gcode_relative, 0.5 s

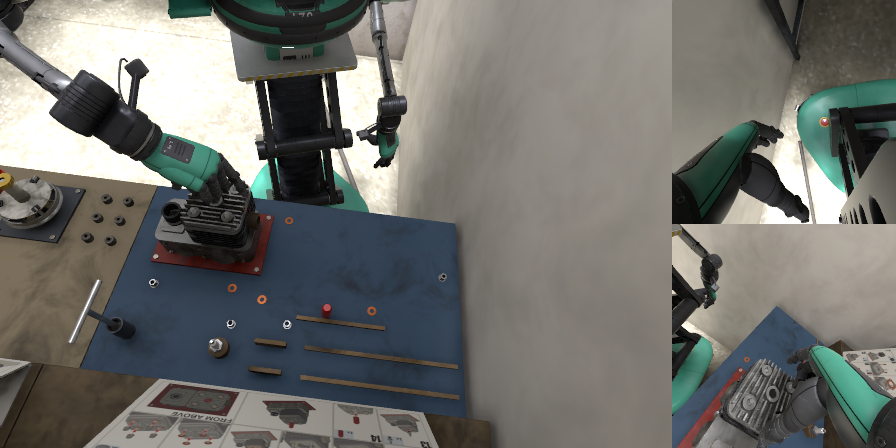R 384 -216 984, -2 1 -100, 31 95 0, 72, tips 15 -13 123, 15 106 123, 6 44 76, -10 40 68, -22 39 63. L 73 212 636, -60 -27 -76, -63 -43 65, 96, tips 15 12 123, 21 -106 124, 4 -106 125, -13 -107 122, -28 -104 102. Base. Camera 779 -118 1522, -46 16 -87, 23 97 6

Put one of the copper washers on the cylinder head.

T1 G91 G1 X2.1 Y0.7 Z15.7 A0.0 B0.0 C0.0 S50.8
T1 M100 (thumb) 0.1 16.0 1.7
T1 M100 (index) 0.1 -17.9 -1.0
T1 M100 (ring) 0.0 0.0 -1.2
T1 M100 (little) 0.5 -0.4 -2.5
